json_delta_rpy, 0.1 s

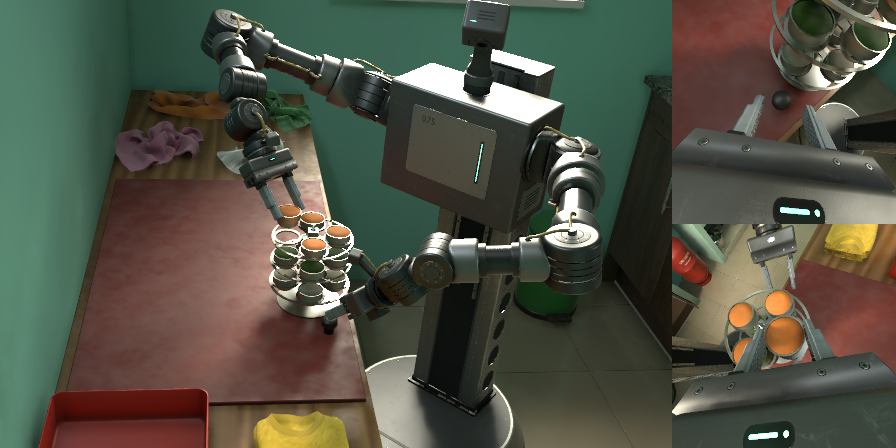R 495 -161 238, 10 70 -71, 99 -14 0, 51. L 521 17 89, -9 -70 -70, -99 12 0, 54. Base. Camera 1662 794 1083, -71 -50 -50, -61 79 8

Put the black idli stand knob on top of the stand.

{"right": {"grip": 0.39}, "left": {"position": {"x": -0.8, "y": -6.5, "z": -2.9}, "rotation": {"roll": 0.1, "pitch": -0.2, "yaw": 0.0}}}
